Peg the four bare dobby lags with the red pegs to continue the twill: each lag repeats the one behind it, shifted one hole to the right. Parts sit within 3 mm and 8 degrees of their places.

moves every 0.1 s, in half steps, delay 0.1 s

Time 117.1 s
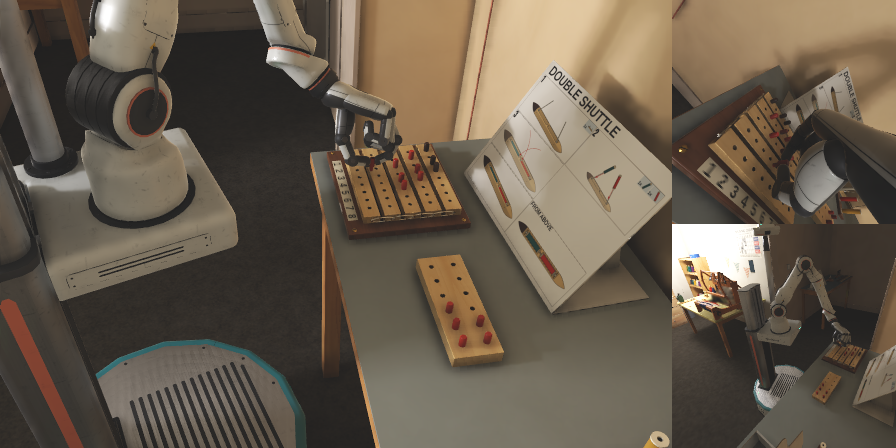C541 R524696517517589459597491521000t524552654i526579656m509564589r486560580l469559573e452548493

R499498498501500502500
R499498498
R501500497
R510506503
R518510508
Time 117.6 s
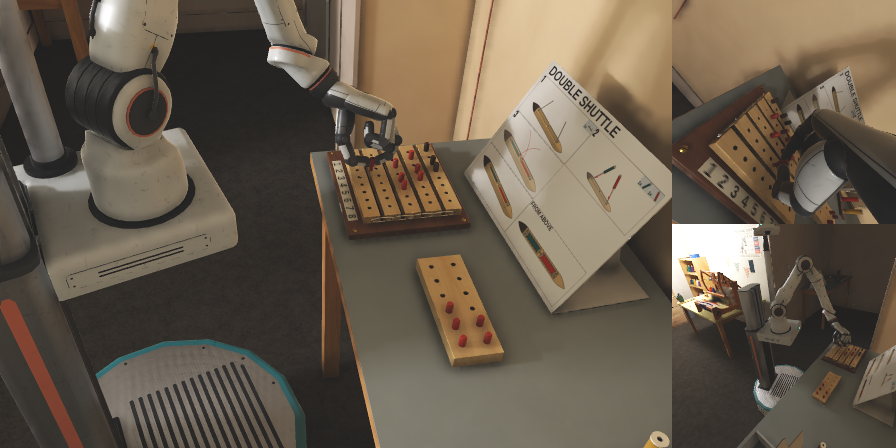C541 R524696517516590459597492521000t524552654i526579656m509564589r486560580l469559573e453548494

R518510504
R511510496
R507506491
R506504493
R503504497
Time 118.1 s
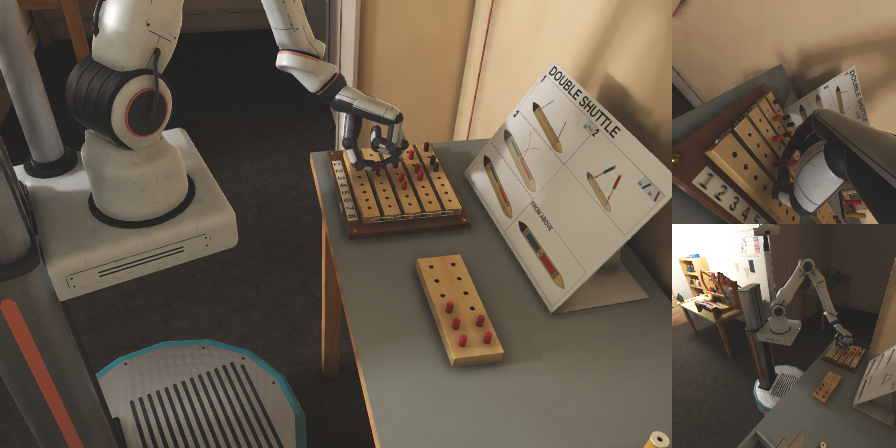C541 R528699517516590459598492521000t524552654i526579656m509564589r486560580l469559573e456550495

R499504498
hold
R499500496
R499500498
hold
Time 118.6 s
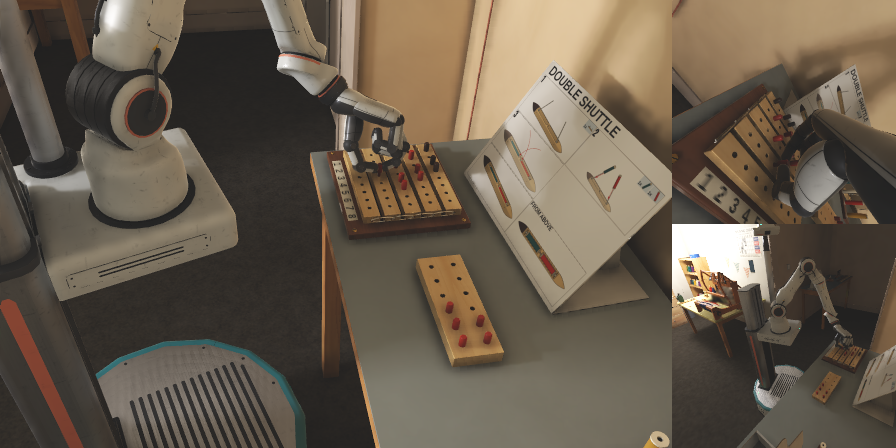C541 R528700517516590459597492521000t524552654i526579656m509564589r486560580l469559573e457551495

hold
hold
R499498496
R500498496
Rt503510496r499501499
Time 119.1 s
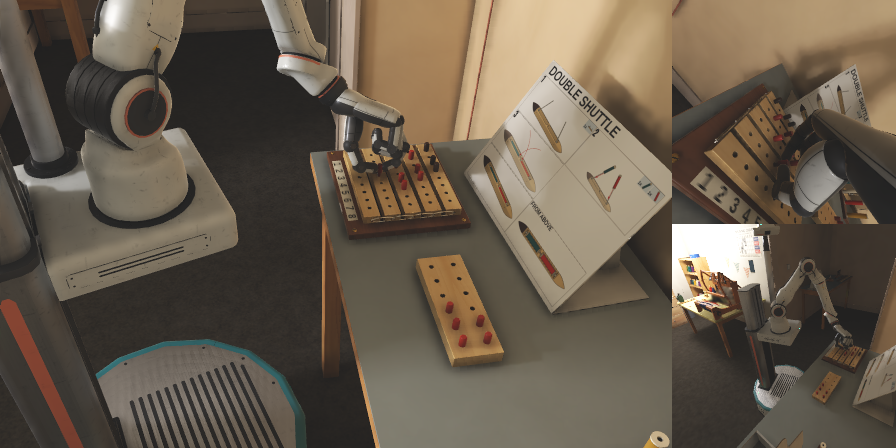C541 R528700517516590459597492521000t524552654i526579656m509564589r486560580l469559573e457551495

hold
hold
R499508498
R499518498
R499514498
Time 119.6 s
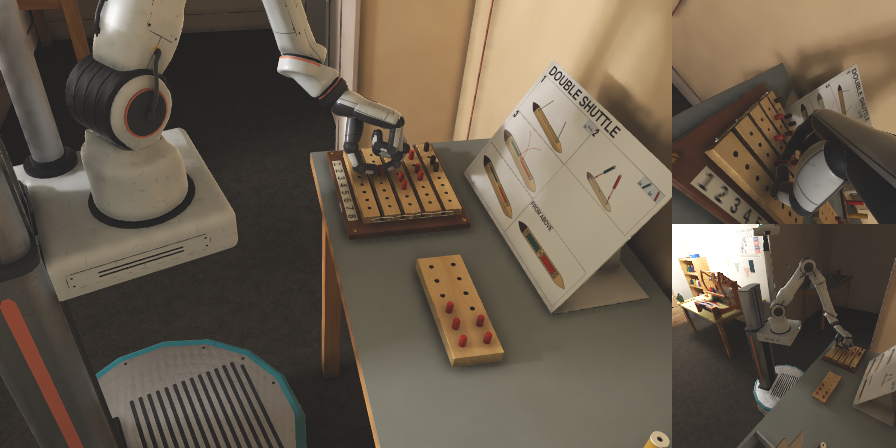C541 R528702517516590459598492521000t525552654i526579656m509564589r485561579l469559572e458552497

hold
hold
Rt501508497i501492497
Rt500503499i500497499
Rt500499500i500501500
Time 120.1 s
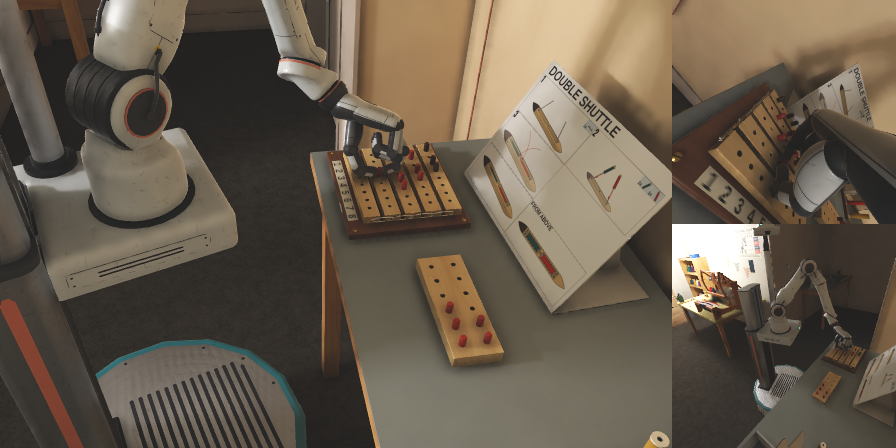C541 R528702517516590459597492521000t525552654i526579656m509564589r485561579l469559572e458553497

Rt500499500
Rt500498500i500502500
R499500496t501498500i500502500
Rt500494501i499507500m500499503r500499502l500499502
Rt500493501i499508500m500499508l500500504
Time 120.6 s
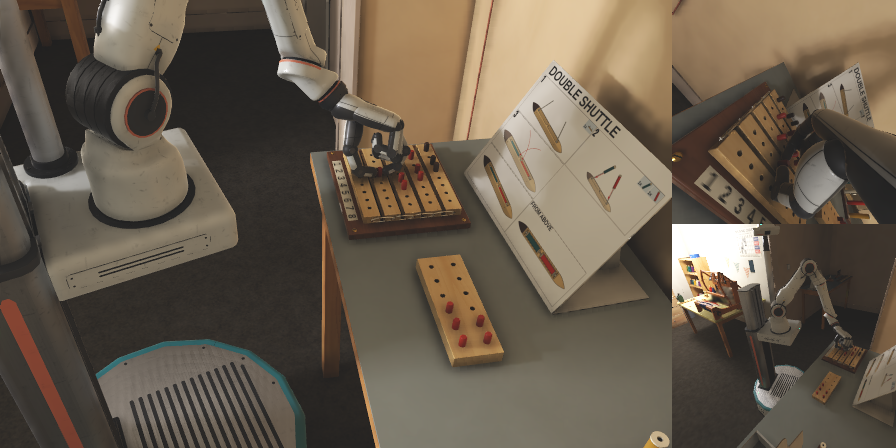C541 R528702517516590459597492521003t525549653i526583656m509564589r485561580l468559573e458553497

Rt500492501m500499508r500497508l501499505
Ri500502500m500500509r500498506l502497508
Rt500495501m500500508
Rt500496502i500499500m500499507r500500503l500499503
Rt500497502m500499505r500500503l500500503
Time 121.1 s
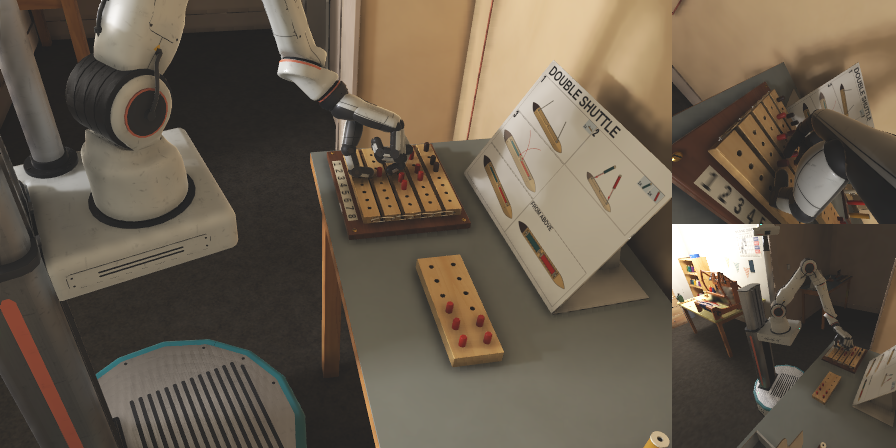C541 R528702517516590459598492521012t524542654i525589656m509562604r486558588l469556582e458552497

hold
Rt500499502r500500503
R499498496r500500503l501499501
R499490496
R499480498r500499502
R501470497t501502500
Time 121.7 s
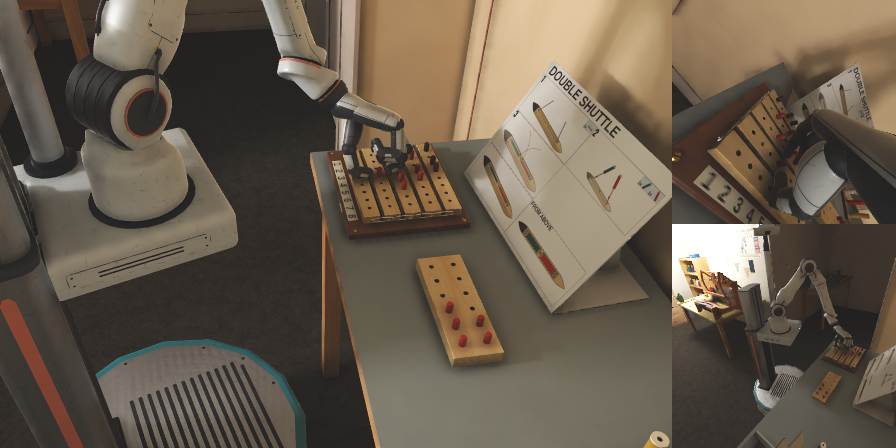C541 R528701517516590459598492521013t524541656i525589656m509561605r486558593l469555584e457551496

R502462495502500499500t500504499r500500501
R513452476508502497500
R526442454514502493500
R538440435520504491500
R544440422526504488500
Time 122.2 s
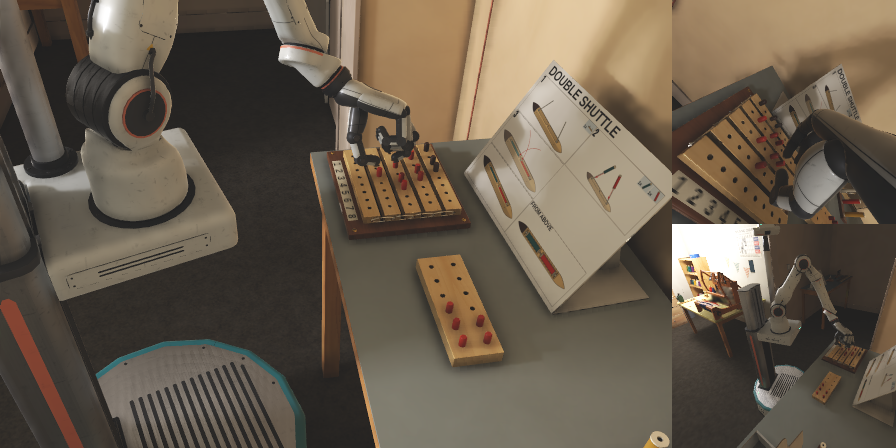C541 R532689511519592466597487519009t524545655i525589656m509561605r486557594l470555584e452542482

R549446418527504488500
R548450416527506486500
R545456415523508487500
R542462412521508488500
R538468407516508492500
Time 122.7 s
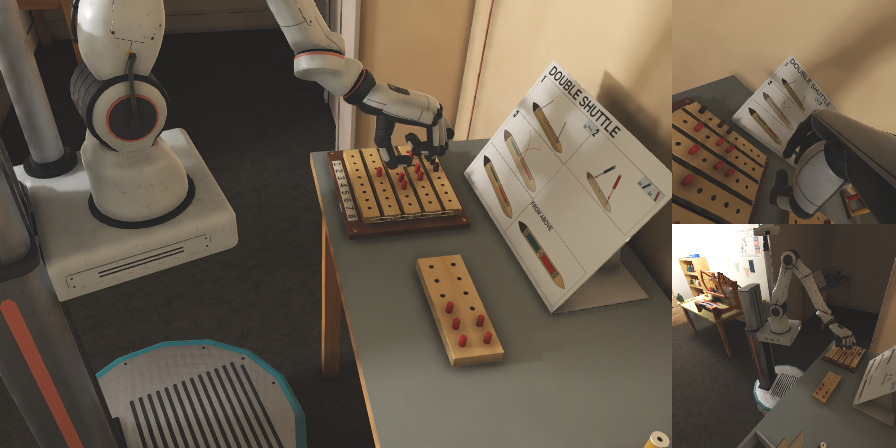C541 R546676490527595487596474510009t524545655i525589656m509561605r486557594l470555584e446536463

R532476403511510494500
R525486399504512499500
R517498400499514503500
R508508399489516506500
R500520402483516511500
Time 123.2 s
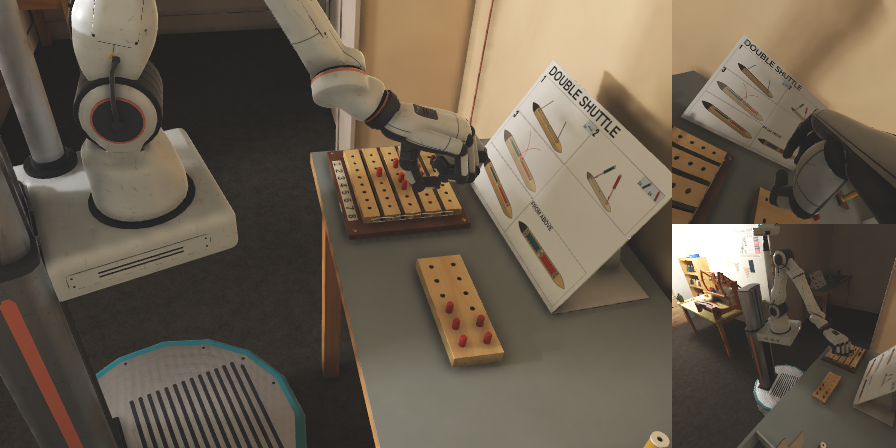C541 R553672463527596491596473499009t524545655i525589656m509561605r486557594l470555584e445535456

R493528407477518513500
R488534409472518517500
R485542412471516519500
R486544416471516519500
R484552423472516517500
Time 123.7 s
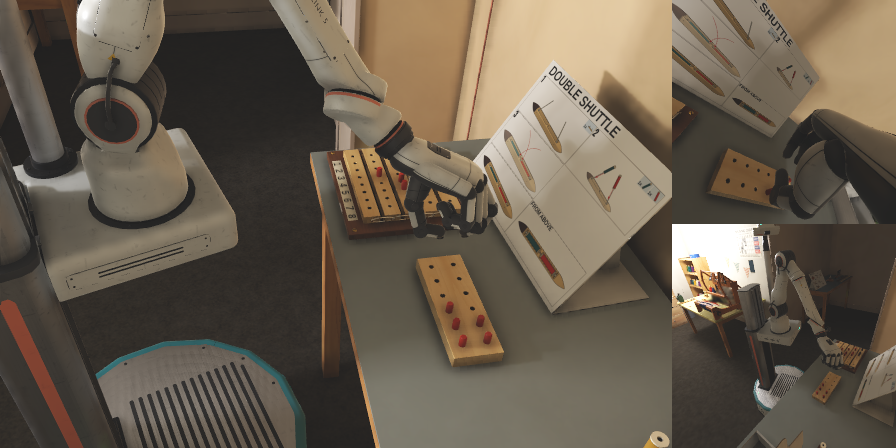C541 R550682434508594466598487487009t524545655i525589656m509561605r486557594l470555584e455538454

R486554433476514515500
R490550457484508510500
R495540481491504503500
R496522495
hold
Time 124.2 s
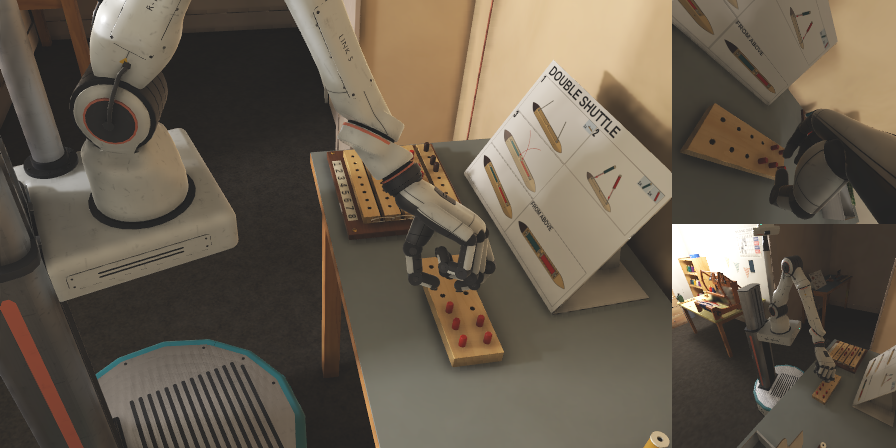C541 R548693423499589455598492481009t524545655i525589656m509561605r486557594l470555584e468545453

hold
hold
hold
R499500503
hold
hold
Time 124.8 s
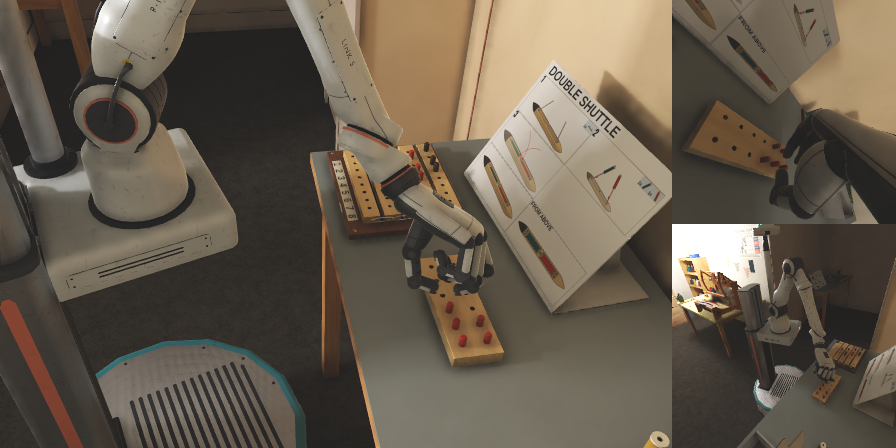C541 R548693424499589455598492481009t524545655i525589656m509561605r486557594l470555584e468545454

hold
R506514500
R514528497
R516536496
R512534498500500500500
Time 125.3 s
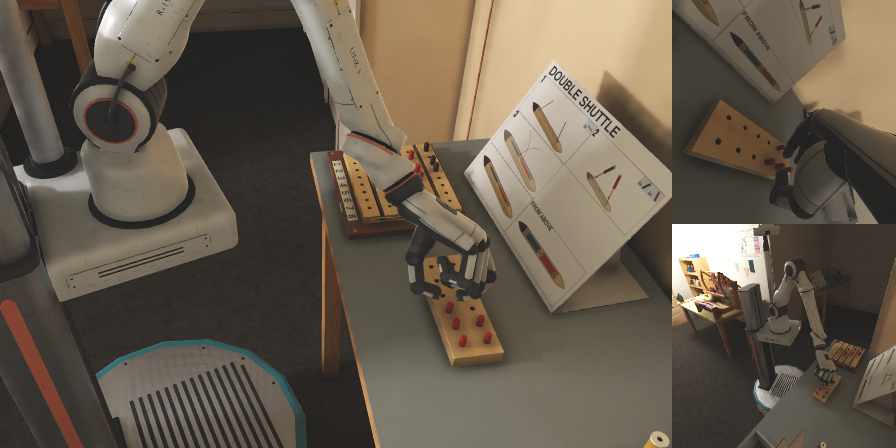C541 R551699423498589455598492481009t524545655i525589656m509561605r486557594l470555584e474549454

R504526500
R500516500
R498512501
R498512501
hold
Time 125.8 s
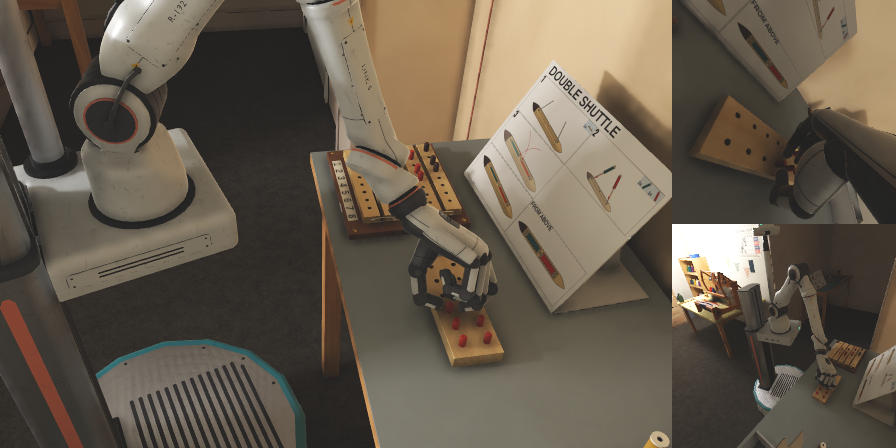C541 R551704423498589455598492481009t524545655i525589656m509561605r486557594l470555584e479552454

hold
hold
R497500499t500504500i500495500
hold
hold
Rt500503500i500495500
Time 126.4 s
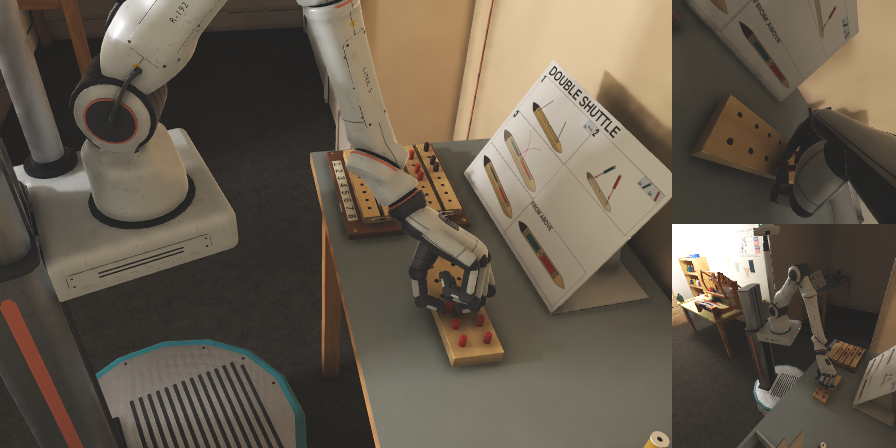C541 R551705423498589454598492481003t524549655i525584656m509561605r486557594l470555584e479553454

Rt500503500
Ri500495500
Rt500504500i500498500
Rt501502498i501496498m500500499r500500499l501500499
Rt501506496i501493496m500500496r500500496l501501497
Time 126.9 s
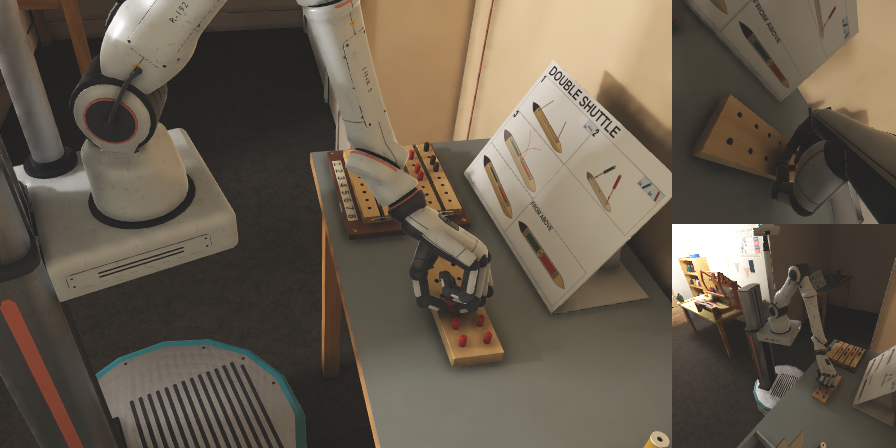C541 R551705423498589455598492481000t524551655i526581657m509561605r486557594l470555584e479553454

Rt502509495i502490494m500499495l501501496
Rm500500495r500500496l501501496
Rt501510496i502490496m500500495r500500496l501501496
R500492500i502490496m500500495r500500496
R500484500t501511496m500500496r500501496l500501497
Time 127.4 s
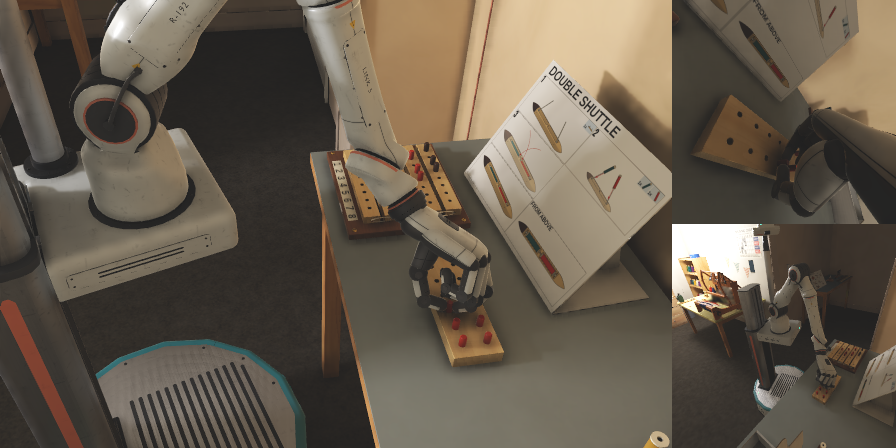C541 R552704423498589454598492481000t524552654i526579656m509561596r486557587l470557578e479552454

R498472501m500500496r500501496l500501497
R498460501i502490494m500500496r500501496l500501497
R498452501t502511495m500500496r500501496l500501497
R500452500m500501497l500501497
R500466500m500502498r499502498
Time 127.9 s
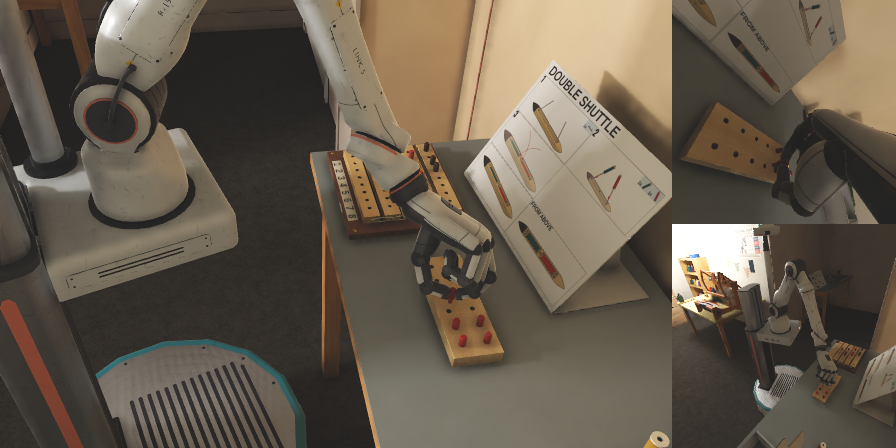C541 R551694424499589454598492481000t524552654i527579656m509562591r486558581l469559574e470546454

R499484498
R497496499
Rm500501499r500502498
hold
R499496509503500497500
R502490523508498493500
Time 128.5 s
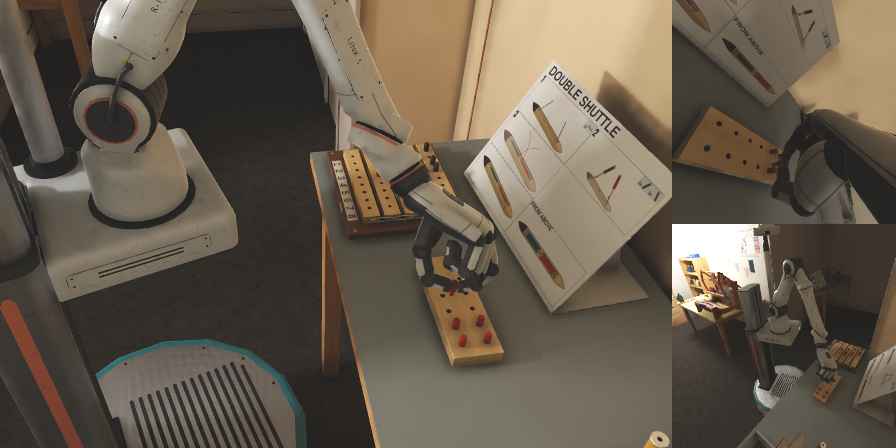C541 R551692424499589455598492481000t524552654i527579656m509564589r486561579l469559572e468545454

R502482540512498487500
R500476553519500482500
R501472566522500479500
R501470578523498477500
R498470588525500476500
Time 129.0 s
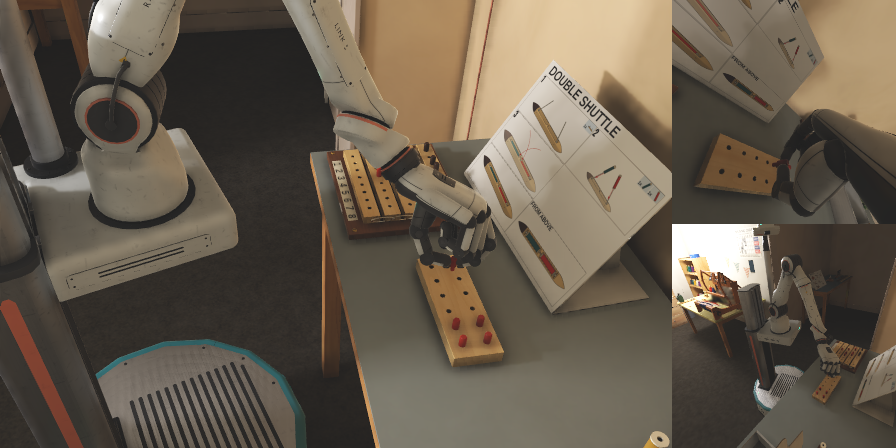C541 R553687438513594469596480480000t524552654i527579656m509564589r486561579l469559572e461541457

R495472591524500478500
R491476593521500482500
R488480596518502485500
R480486597514504491500
R475492599508506497500
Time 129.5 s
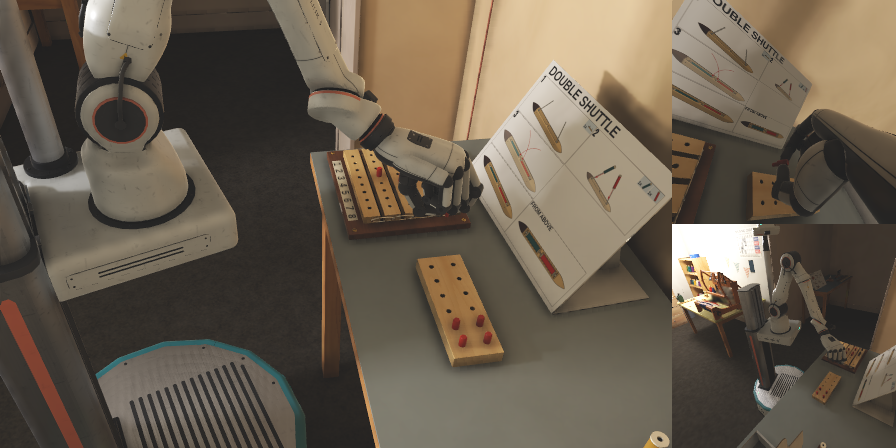C541 R551680465530594486591468474000t524552654i527579656m509564589r486561579l469559572e454539464

R469500595500506506500
R462508588490508514500
R456514578484510521500
R453520570482510526500
R455524563481510528500
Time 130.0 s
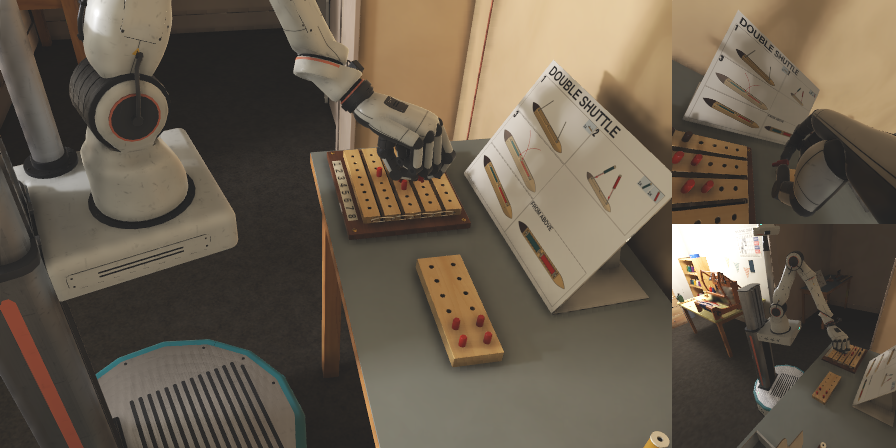C541 R541681488520595478591473468000t524552654i527579656m509564589r486561579l469559572e453541477

R454528562479510531500
R456534559479508531500
R458540554481508528500
R465546543485508523500
R479544525493504515500
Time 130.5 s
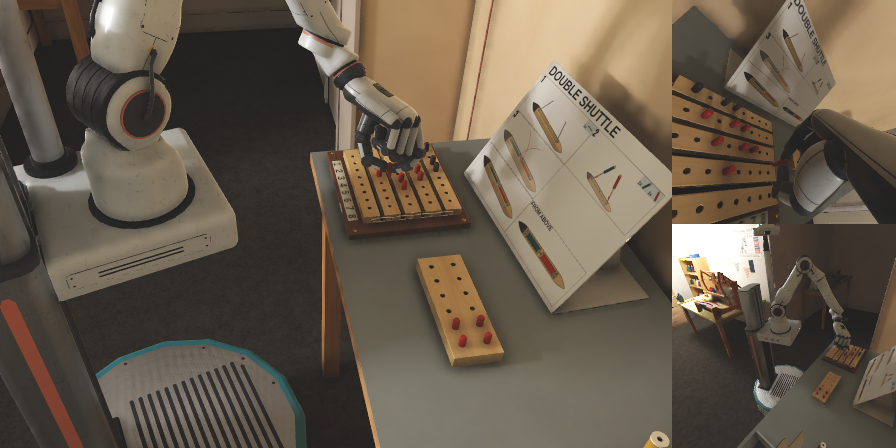C541 R527692504494591458592489463000t524552654i527579656m509564589r486561579l469559572e459551494

R490532508496502508500
R496514500
R499502498
hold
R499498498503500501500
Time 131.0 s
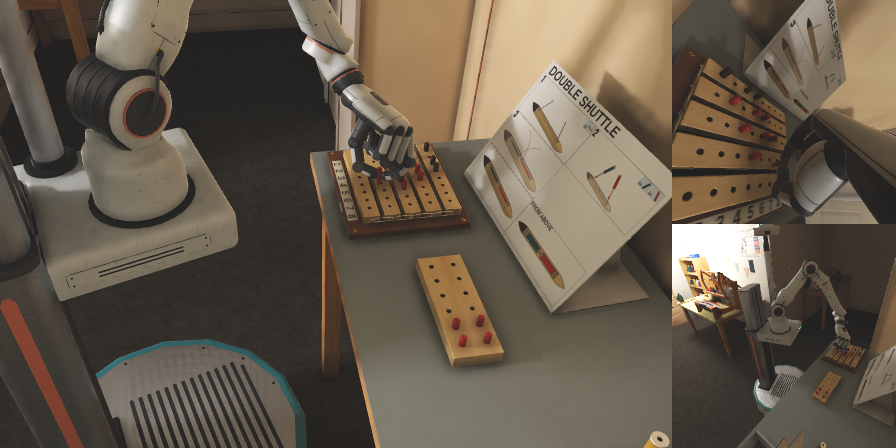C541 R526696505490590457592492462000t524552654i527579656m509564589r486561579l469559572e461554497

hold
hold
R499500496
R501500497
R509504501
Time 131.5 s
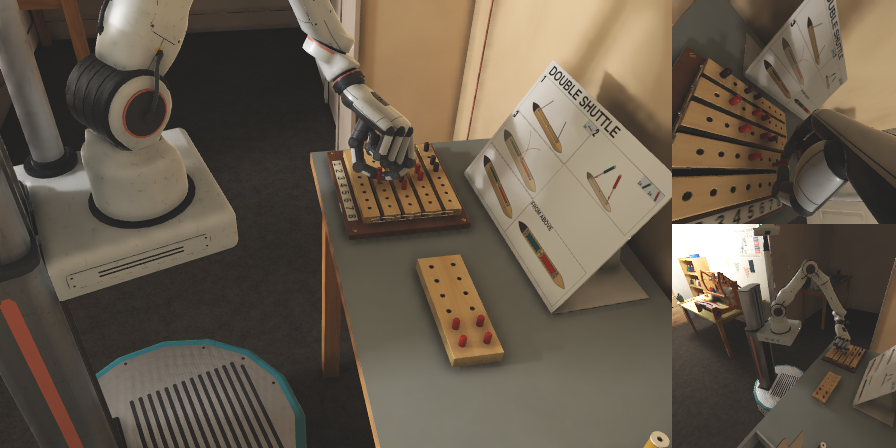C541 R526696505490590457592492462000t524552654i527579656m509564589r486561579l469559572e461554497

R516508503t503511495i501490495
R512510498
R505508492
R502504489
R500504489
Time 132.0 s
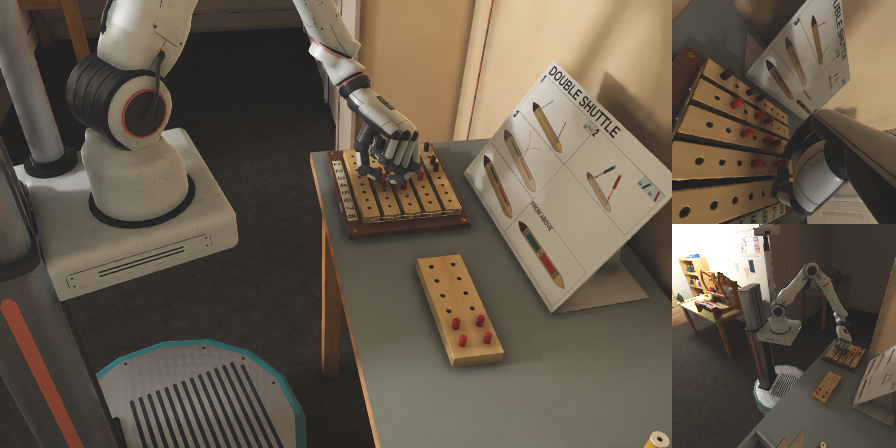C541 R529698505490590457592492462000t525552654i526579656m509564589r486561579l469559572e463556498

R500506494
R499506496
hold
R497502499
hold
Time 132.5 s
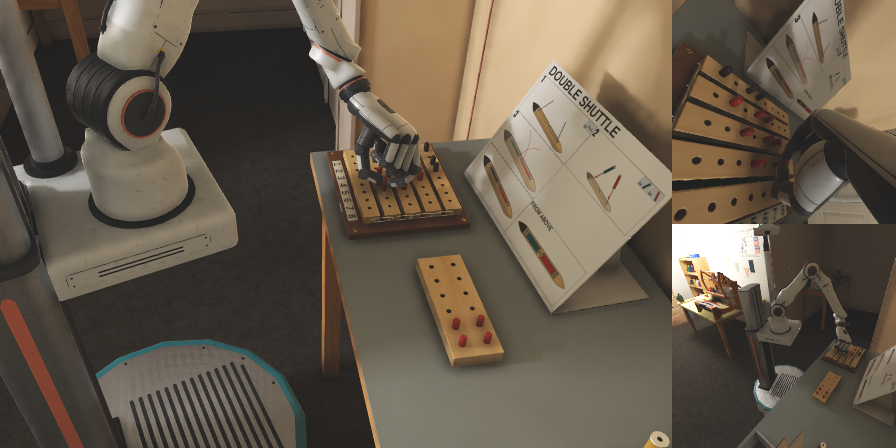C541 R529699504490590457592492462000t525552654i526579656m509564589r486561579l469559572e464556498

hold
R499504498
R499506498
hold
hold
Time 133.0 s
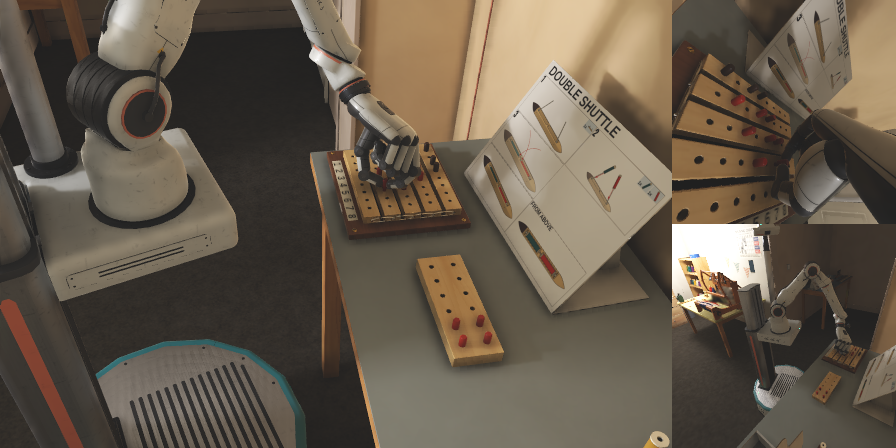C541 R529701504490590457592492462000t525552654i526579656m509564589r486561579l469559572e464557498

hold
hold
hold
R499498496
hold
hold
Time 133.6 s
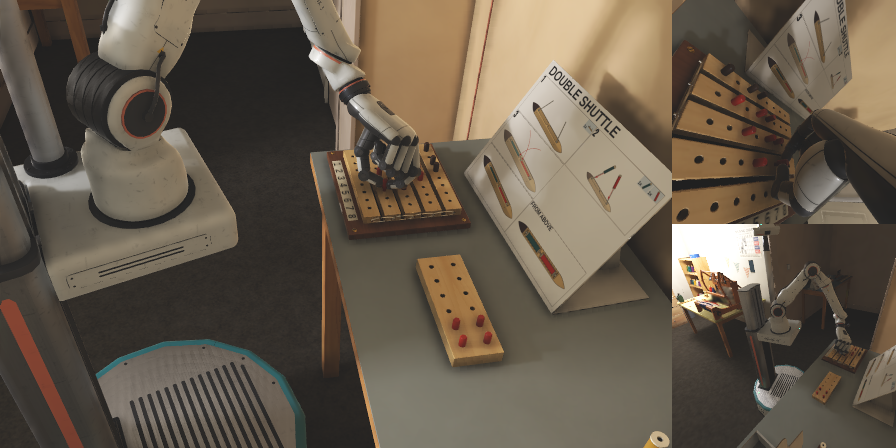C541 R529700504490590457592492462000t525552654i526579656m509564589r486561579l469559572e464557498

hold
R499506498
R499512498
R499510498
hold
hold
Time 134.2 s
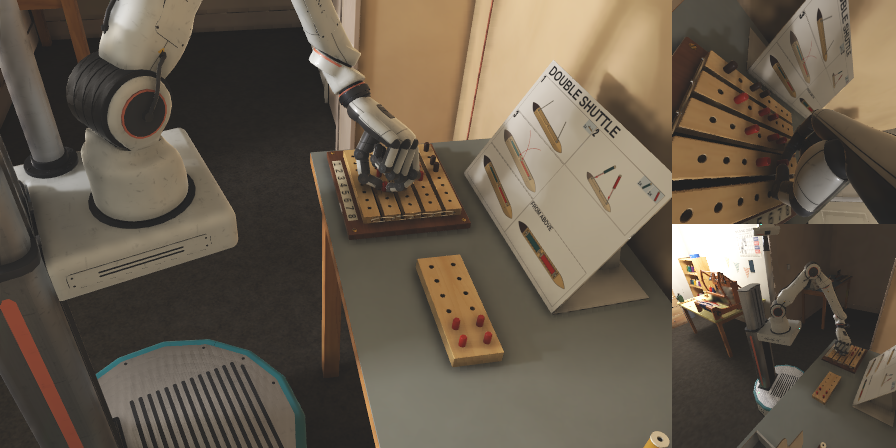C541 R529702504490590457592492462000t525552654i526579656m509564589r486561579l469559572e465558499

Rt501508497i501492496
Rt500503499i500497499
Rt500499500i500501500
Rt500499500i500501500
Rt501498500i500502500
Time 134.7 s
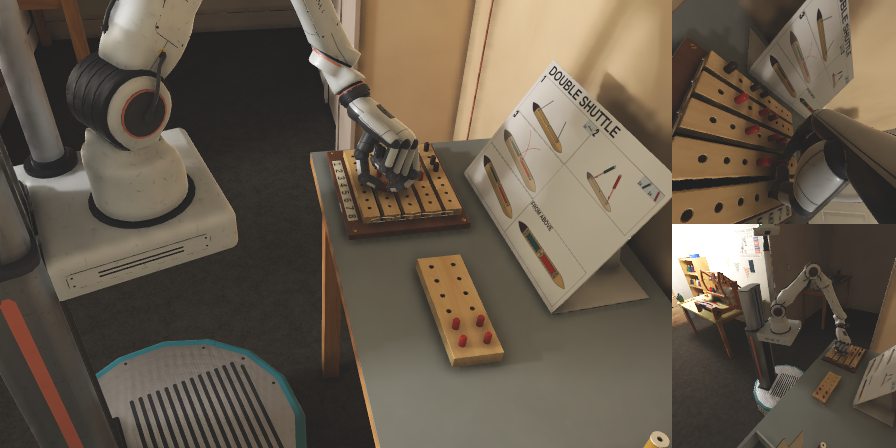C541 R529702504490590457592492462001t525550654i526581657m509564589r486561579l469559572e465558499

Rt501498500i500502500
Rt500494500i499507499m500499503r500499502l500499502
Rt500493501i499507500m500499508l501497504
Rt499493501i499505500m500497511r500497508l501497507
Rt500494501m499498510r500498505l501499505
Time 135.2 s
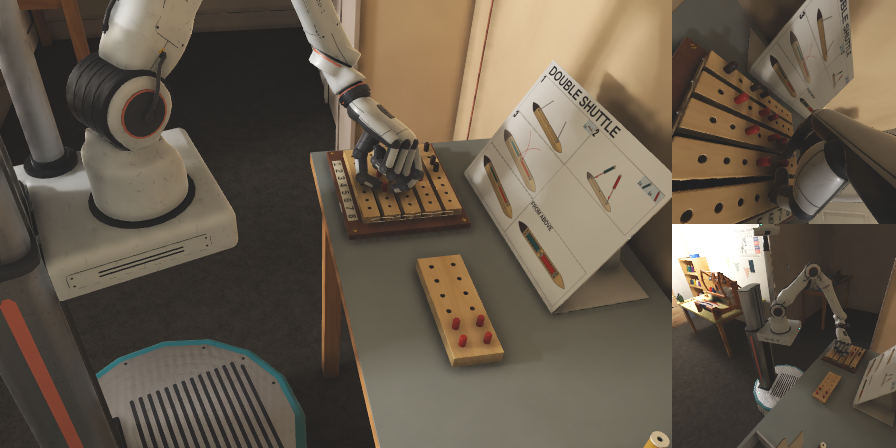C541 R529702504490590457592492462010t525544654i525588656m509561598r486559585l469556578e465558499

Rt500495501m499500508r500496506l501500503
Rm500500503r500497505l501500502
Rt500498501m500501503l500500502
Rr500500503l500500502
Rt500500501m500501502r500501502l500500502
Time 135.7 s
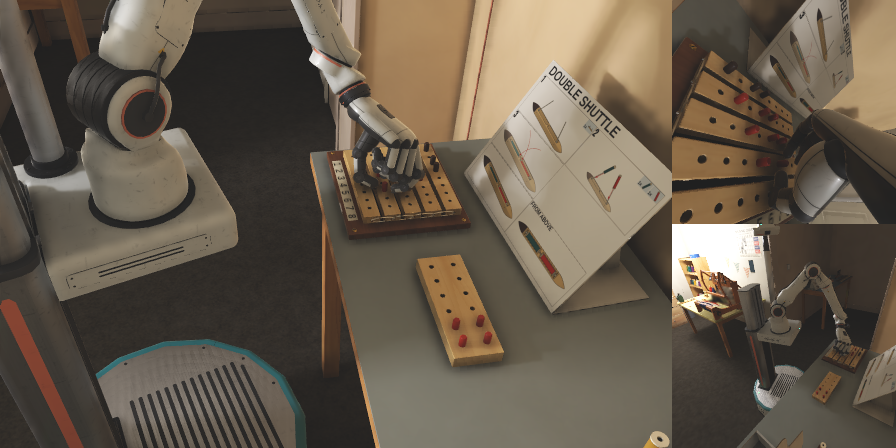C541 R529702504490590457592492462012t524541654i525589657m509562604r486555591l469556581e465558499

R499498496r500501502l501500502
R499488496r500501502l501500503
R499478498t500501501
R499468498t500503500
R504460492501500497500
R516448475507496491500t500503499
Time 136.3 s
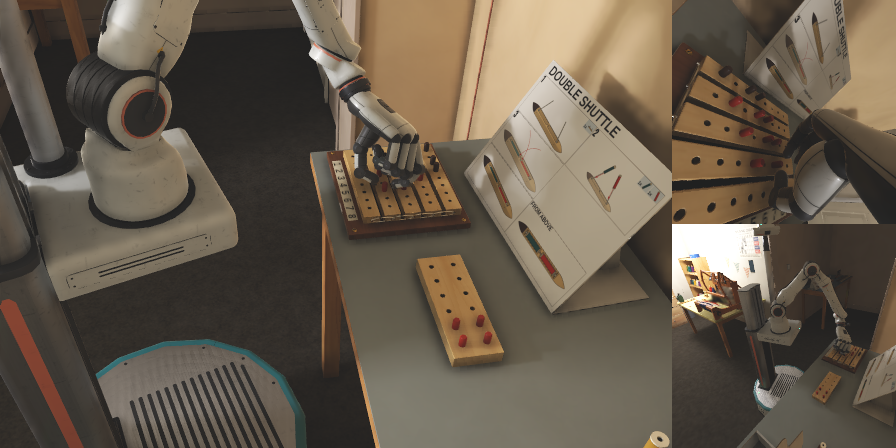C541 R529697504490590458592492462011t524543655i525589656m509562605r486557593l470556584e462554496

R531440457513494483500
R542440440519494476500t500501500
R548446433522492473500
R549450431521492471500
R547456431521492471500
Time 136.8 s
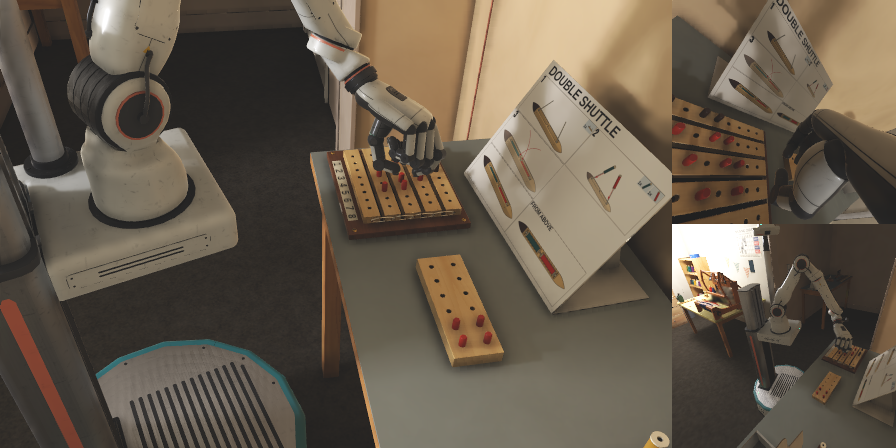C541 R540683491510596472592481466009t524545655i525589656m509562605r486557593l470556584e454542477

R550458426521492471500
R549462418519492472500
R548468410515494477500
R543476403511494483500
R537488399504496492500
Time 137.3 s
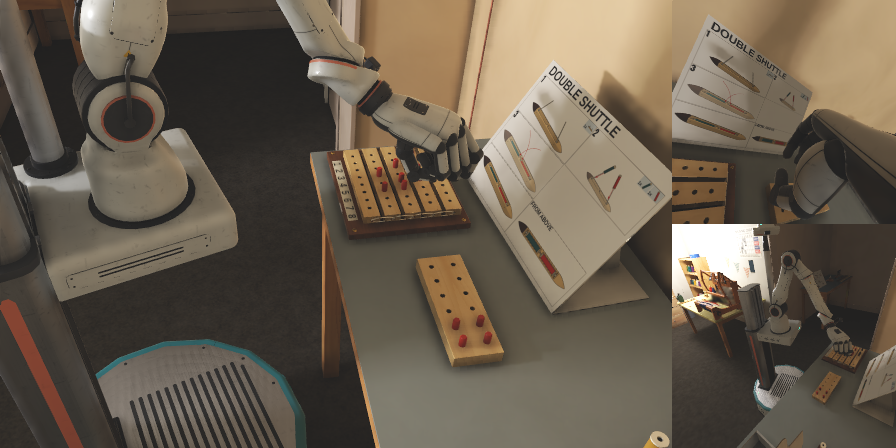C541 R555673471532594490589467468009t524545655i525589656m509562605r486557593l470556584e450537462

R528500398494500502500
R521510401486502509500
R513520402479504518500
R507528408475504524500
R502532418475504524500
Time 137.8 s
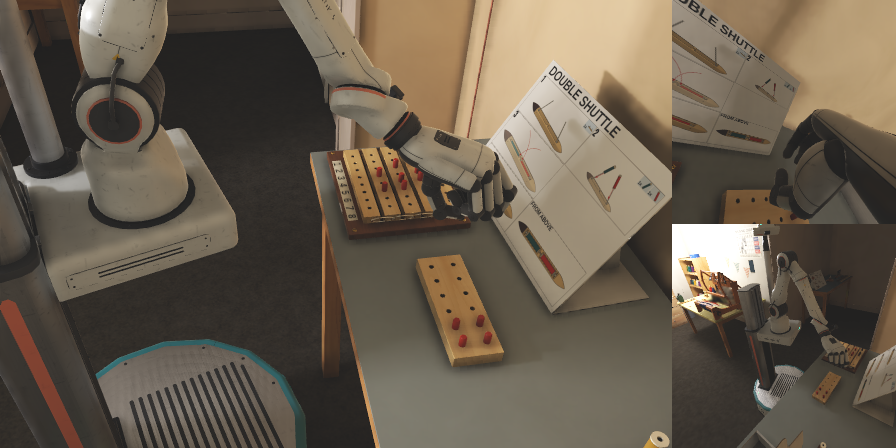C541 R561675443522596481592473471009t524545655i525589656m509562605r486557593l470556584e456539455

R499536422473504525500
R497540422474504527500
R498546426475506526500
R497552435476504522500
R497550458482502515500
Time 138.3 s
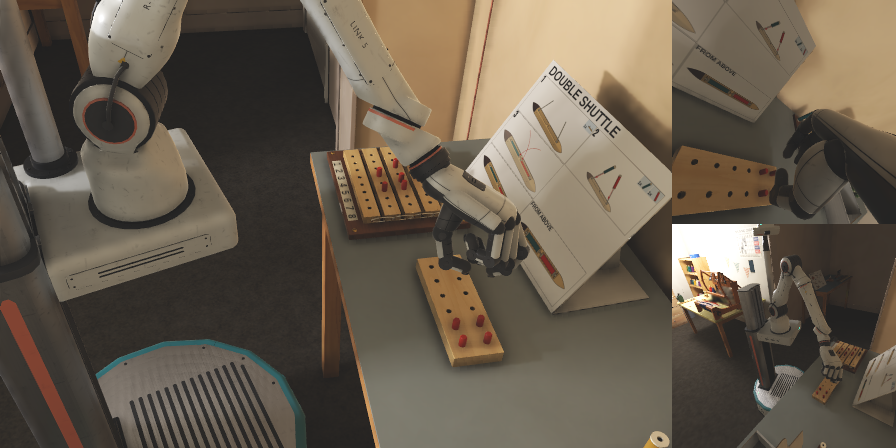C541 R560686421499592460595489472009t524545655i525589656m509562605r486557593l470556584e470546452

R499542479
R500522494496502501500
R497508499
hold
hold
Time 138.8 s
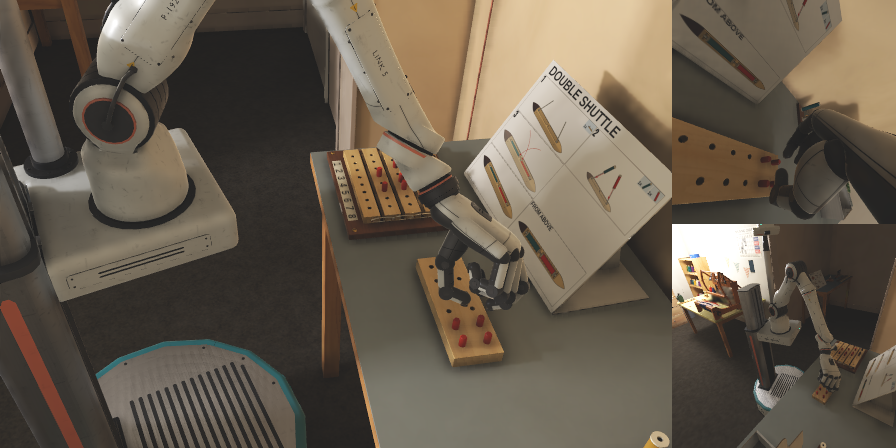C541 R559694417493589455596493471009t524545655i525589656m509562605r486557593l470556584e475550452

hold
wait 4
R506512500
R515526499
R516534496
R511534496
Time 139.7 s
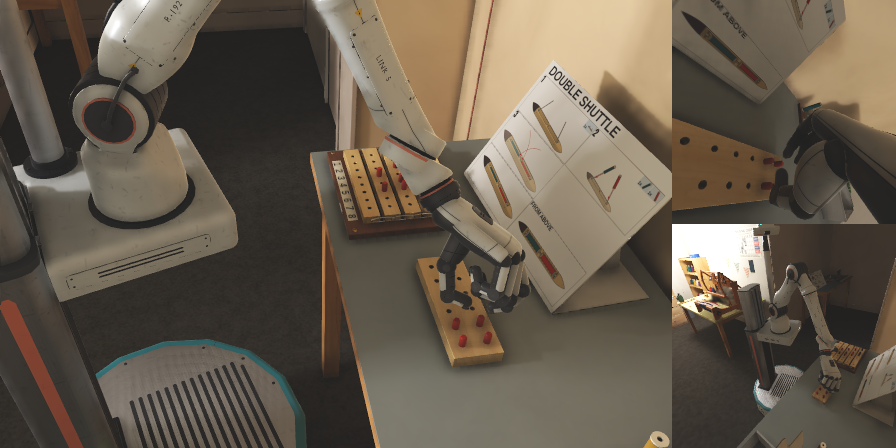C541 R562698416493589455596493471009t524545655i525589656m509562605r486557593l470556584e480553452

R504526499
R500516500
R500510500
R498512501
hold
